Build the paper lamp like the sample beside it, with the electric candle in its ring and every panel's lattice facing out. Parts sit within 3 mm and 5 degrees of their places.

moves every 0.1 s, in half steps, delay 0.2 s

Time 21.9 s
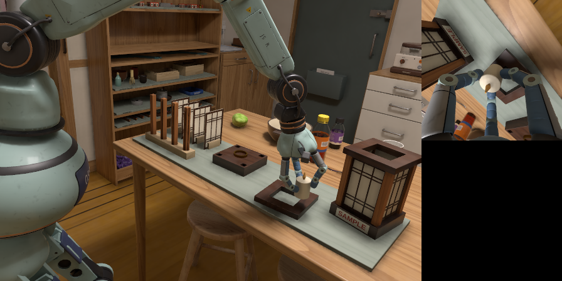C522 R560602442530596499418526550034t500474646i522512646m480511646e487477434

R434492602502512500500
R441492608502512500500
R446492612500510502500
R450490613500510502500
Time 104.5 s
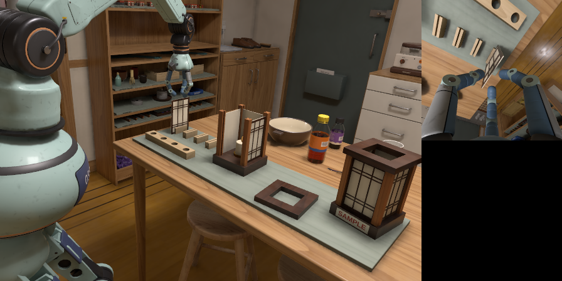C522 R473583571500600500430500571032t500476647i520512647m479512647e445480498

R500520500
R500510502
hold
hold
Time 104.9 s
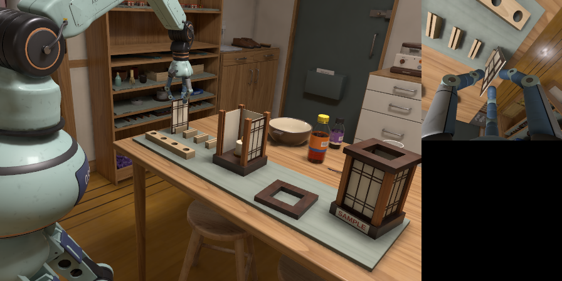C522 R473589570500600500430500571032t500476647i520512647m479512647e445483500

hold
Rt500506500i495497500m504497500
hold
Rt500506500i495497500m504497500
Rt500506500i495497500m505497500
Rt500506500i495497500m505497500
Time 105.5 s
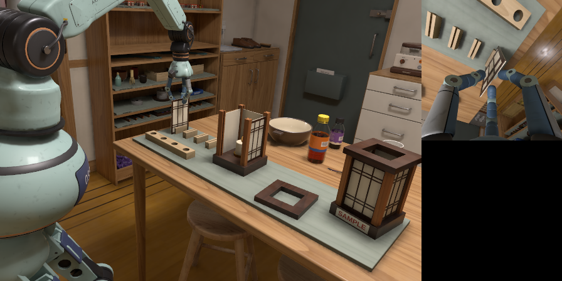C522 R473589571501600500430500571028t500479647i519511647m481511647e445483500

Rt500506500i495497500m505497500
Rt500506500i495497500m505497500
Rt500506500i495497500m505497500
Rt500504500i494496500m505497500
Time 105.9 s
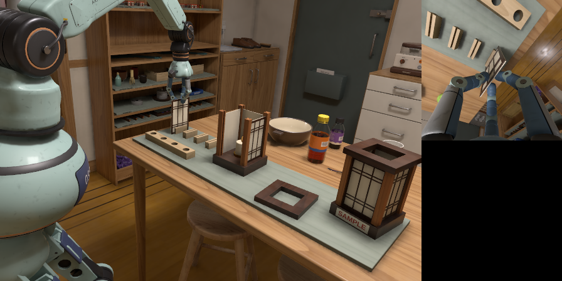C522 R473589571501600500430500571012t500487647i512507647m487508647e445483500

Rt500500499i499499499m506497499
Rm506496499
Rt500506498i495496497m504497498
Rt500511496i489493495m508494495
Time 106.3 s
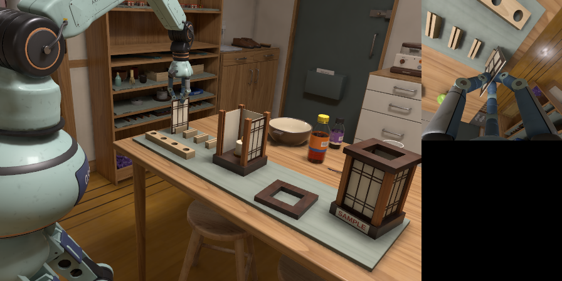C522 R473589571501600500430500571005t500490648i508506648m491506648e445483500

Rt500515494i484490492m512492491
Rt500514493i485490491m514490490
hold
R500492500m512491491
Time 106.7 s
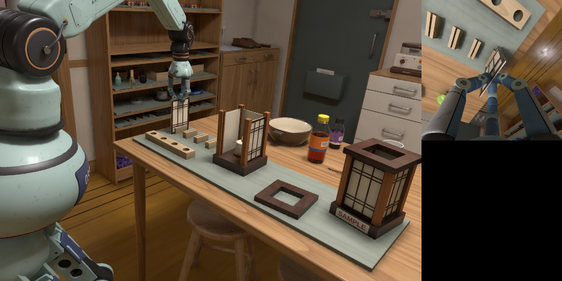C522 R473589571501600500430500571001t500491648i506505647m494505647e445483500

R500480500
R500462498
R502446498500502502500
R509432486500510502500
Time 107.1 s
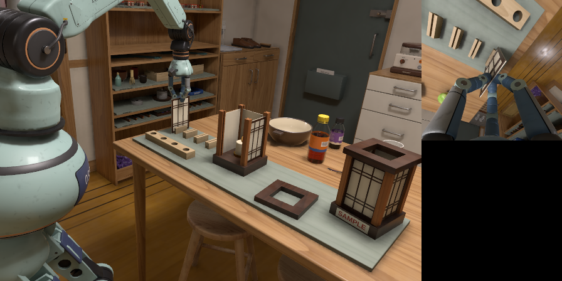C522 R473587571501600500430500571000t500491648i505505647m494505647e445482499

R522426467498520500500
R532424446498530500500
R541430432498538500500
R546438425498544500500
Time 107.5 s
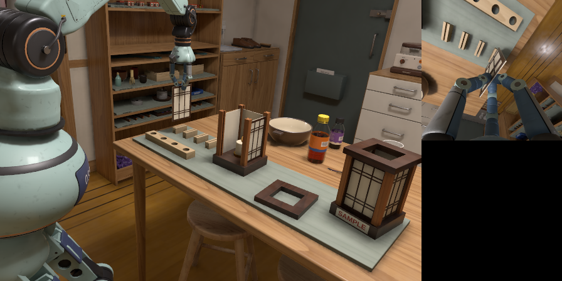C522 R475573567500600500435500576000t500491648i505505647m494505647e445474494

R548442425498546500500
R548448425498548500500
R548454425498548500500
R548456425498550500500
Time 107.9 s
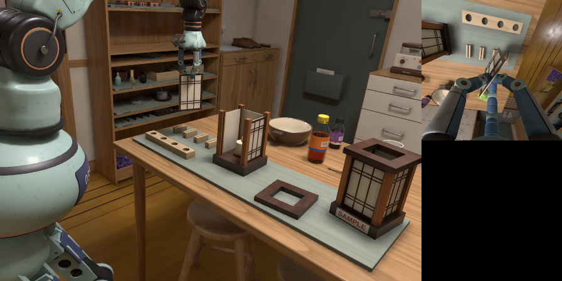C522 R485559552500600499462500593000t500491648i505505647m494505647e447461482

R547456423498550500500
R547458423498550500500
R547460423496550501500
R549462422496550501500t499514492i487489490m511492492
